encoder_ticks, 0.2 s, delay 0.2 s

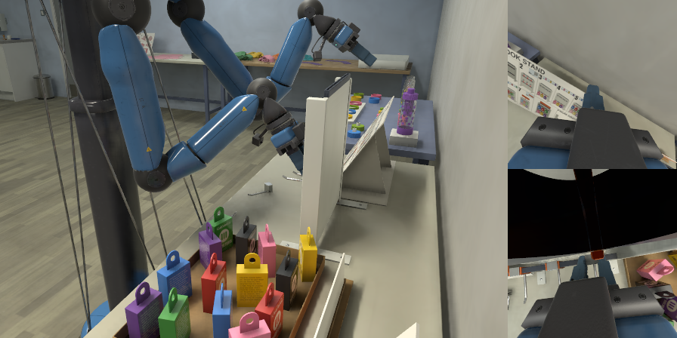R joints -26 -1 130 -22 -100 31, 473 -115 935, 56 -14 -82, -25 -97 0, 23. L joints -3 32 126 1 -103 12, 637 189 1171, 81 -5 -58, 7 -98 18, 0. Torso joints 647. Base. Camera 458 -1006 1301, -13 92 -38, 99 14 0
1749,2034,3528,1793,910,2403,23,2019,2407,3484,2054,872,2189,0,647,0,0,2048

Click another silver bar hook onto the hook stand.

1748,2028,3517,1794,926,2410,10,2019,2407,3484,2055,872,2189,0,647,0,0,2048
